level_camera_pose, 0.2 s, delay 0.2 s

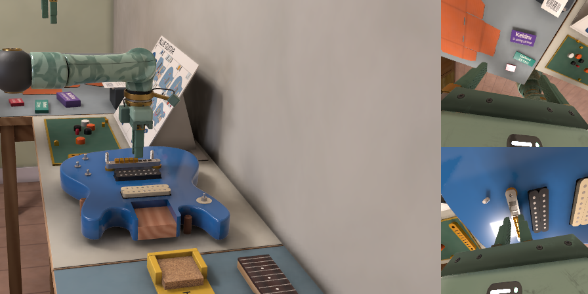R -167 530 1402, 0 100 0, 32 0 -95, 17. L -565 335 2123, 0 100 0, 47 0 -88, 110. Base. Camera 627, 2 34 94, 100 -7 0
R458632601500600500532500405017 L359584781500600500547500412110 B500500500

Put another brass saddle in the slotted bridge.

R442631617500600500565500424021
